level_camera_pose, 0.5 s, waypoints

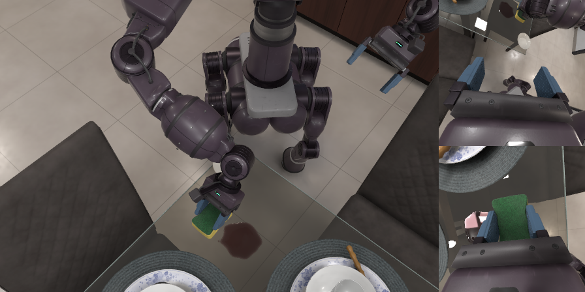R -25 983 406, -39 81 -45, -75 0 66, 51. L 351 732 659, -62 63 -47, -76 -34 55, 94. Camera 1038, 0 85 53, 100 0 0
R494746351461581455425500566051 L588683415438563453424466555094

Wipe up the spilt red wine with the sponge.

R496752350461580455425500566050
